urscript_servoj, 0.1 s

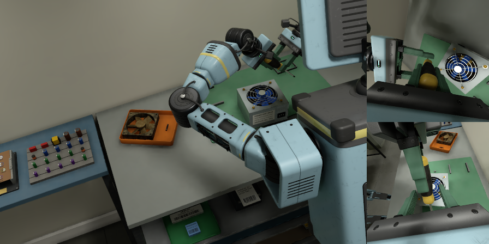R joints 113 20 -87 74 126 -63 123, 556 35 232, -13 71 -70, 98 20 2, 55. L joints 112 37 -79 95 -74 63 -115, 547 56 253, 11 -64 -76, -13 75 -65, 31. Torso joints 440. Base. Camera -572 575 1235, 69 -10 -71, -26 -96 -13
servoj([1.9775, 0.3557, -1.5190, 1.2861, 2.1963, -1.1059, 2.1526]) # right
rq_move(127) # right
servoj([1.9531, 0.6433, -1.3826, 1.6528, -1.2898, 1.0988, -2.0006]) # left
rq_move(184) # left
set_torso([0.440])
set_base([0.000, 0.000, 0.0000])

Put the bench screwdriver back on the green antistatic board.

servoj([1.9786, 0.3573, -1.5183, 1.2868, 2.1969, -1.1077, 2.1530]) # right
rq_move(220) # right
servoj([1.9521, 0.6446, -1.3819, 1.6534, -1.2893, 1.0977, -2.0015]) # left
rq_move(255) # left
